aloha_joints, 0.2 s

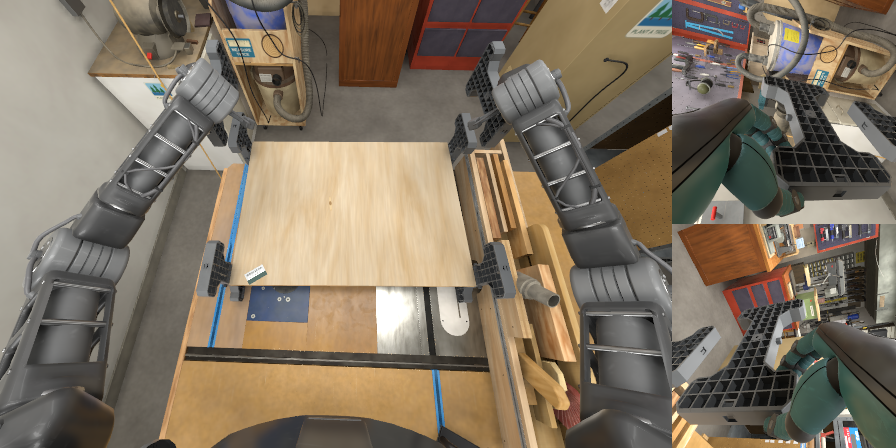R joints 56 41 -44 87 9 -81 12, 699 -415 1299, 12 -66 -74, 99 3 14, 44, tips 14 17 124, 24 75 125, 7 77 125, -10 43 56. L joints 59 37 -50 91 6 -92 19, 678 345 1300, 8 67 -74, -99 -2 -13, 44, tips 15 -18 124, 24 -76 125, 6 -78 125, -10 -42 57. Torso joints 592. Base. Camera 216 2 1730, 36 1 -93, 3 -100 0
[1.022, 0.644, -0.867, 1.592, 0.109, -1.602, 0.334, 0.46, 0.015, -0.018, 0.124, 0.024, -0.076, 0.125, 0.006, -0.078, 0.125, -0.010, -0.042, 0.057, 0.977, 0.724, -0.762, 1.513, 0.161, -1.411, 0.213, 0.46, 0.014, 0.017, 0.124, 0.024, 0.075, 0.125, 0.007, 0.077, 0.125, -0.010, 0.043, 0.056, 0.592, 0.000, 0.000, 0.000]

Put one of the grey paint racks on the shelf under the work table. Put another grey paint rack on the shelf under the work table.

[1.018, 0.647, -0.867, 1.597, 0.103, -1.598, 0.340, 0.30, 0.020, -0.060, 0.109, 0.022, -0.053, 0.119, 0.005, -0.056, 0.118, -0.010, -0.041, 0.057, 0.975, 0.724, -0.761, 1.514, 0.158, -1.408, 0.217, 0.30, 0.021, 0.060, 0.108, 0.022, 0.053, 0.119, 0.006, 0.054, 0.117, -0.010, 0.042, 0.056, 0.592, -0.011, 0.000, 0.000]
